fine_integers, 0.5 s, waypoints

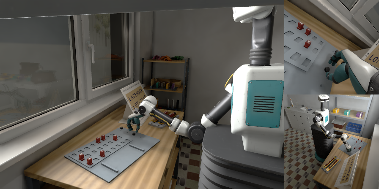R 607 -185 46, -1 0 -100, 98 -20 -1, 30, tips 15 25 124, 24 69 125, 6 69 125, -10 40 66, -22 39 59. Base. Camera 134 749 544, 40 -88 -25, -91 -41 2
60704,-18483,4565,-24312,-19838,55,2951,1521,2454,12415,2408,6905,12536,645,6905,12535,-977,3996,6592,-2158,3893,5932,0,0,0

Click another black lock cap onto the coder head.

60721,-18478,2294,-24300,-19828,57,2952,1441,2417,12419,2435,6893,12537,643,6939,12522,-982,4009,6574,-2078,3895,5853,-6,5,1
